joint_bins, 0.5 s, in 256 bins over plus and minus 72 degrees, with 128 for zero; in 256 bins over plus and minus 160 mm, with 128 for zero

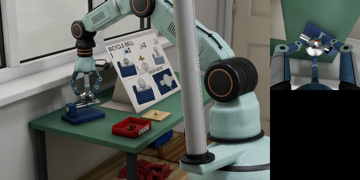R joints -9 42 66 -2 63 -81, 599 100 104, 0 0 -100, -2 100 0, 62, tips 0 -39 146, 34 19 146, -34 19 146. Torso joints 231. Camera -856 997 612, 76 -59 -28, -62 -79 -1

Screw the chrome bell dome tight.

128 128 129 128 126 40 112 128 128 128 128 128 128 128 128 128 128
